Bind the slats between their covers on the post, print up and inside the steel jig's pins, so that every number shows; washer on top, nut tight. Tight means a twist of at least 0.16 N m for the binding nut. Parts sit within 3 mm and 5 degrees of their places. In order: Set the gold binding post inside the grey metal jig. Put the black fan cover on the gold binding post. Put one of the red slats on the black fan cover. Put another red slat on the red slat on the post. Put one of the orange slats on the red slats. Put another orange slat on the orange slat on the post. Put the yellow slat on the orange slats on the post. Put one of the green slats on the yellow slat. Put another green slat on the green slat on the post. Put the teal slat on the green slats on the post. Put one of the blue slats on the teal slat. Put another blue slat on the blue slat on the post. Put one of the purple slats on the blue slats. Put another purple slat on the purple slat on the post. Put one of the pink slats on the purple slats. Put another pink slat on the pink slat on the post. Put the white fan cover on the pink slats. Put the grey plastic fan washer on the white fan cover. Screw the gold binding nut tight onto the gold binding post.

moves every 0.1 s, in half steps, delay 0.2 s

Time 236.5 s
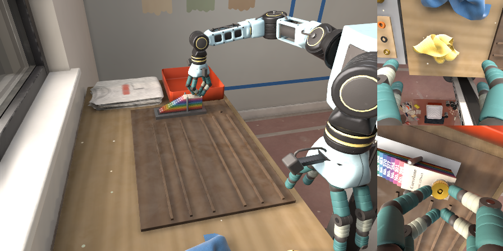C533 R509629522501600500587499550020t519482631i519518631m481507627r481493627e584562534 L554589328500600500475500597111t519566631i519434631m481434631r481566631e616555290

R504498498501498501500t500504499i499493498m500499500r500501500
R504498498501492501500t500499500i500499500m500501500r500501500
R507498501500474500500t500498500i500502500m500502500r500498500
R509498505500452500500t500496500i500504500m500504500r500496500
R512498508500418500500t500496500i500505500m500505500r500495500
R515498514500388500500i500503500
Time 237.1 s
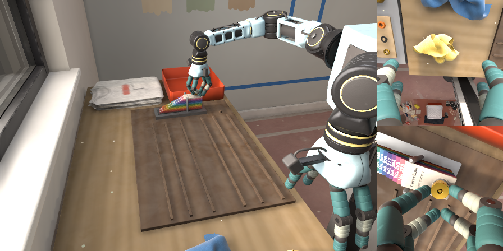C533 R510629522501600500583499556024t519480631i519520631m481508628r481492627e584562534 L554589328500600500475500597111t519566631i519434631m481434631r481566631e616555290

R514498518500368500500t500499500i500501500m500508502r500492502
R511498521499358501500m500509503r500491503
R505498521499356501500m500509503r500491503
R502498521500356500500r500493502
